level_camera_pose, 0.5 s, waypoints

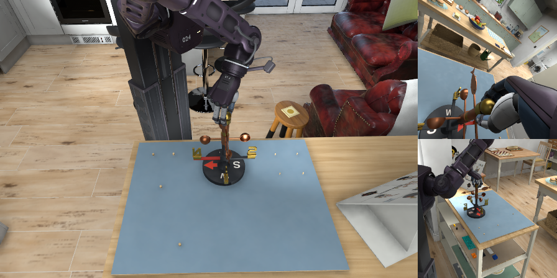R 39 483 509, 0 100 0, -55 0 -84, 19, tips 13 24 104, 19 56 105, 5 54 105, -9 36 47, -18 36 42. Base. Camera 721, -1 74 67, 100 1 0
R510621377500600500445500416019t500500500i500500500m500500500r500500500l500500500 B500500500

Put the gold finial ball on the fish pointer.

R510621377500600500527500404034t500493500i500507500m501509500r500498503l501497503
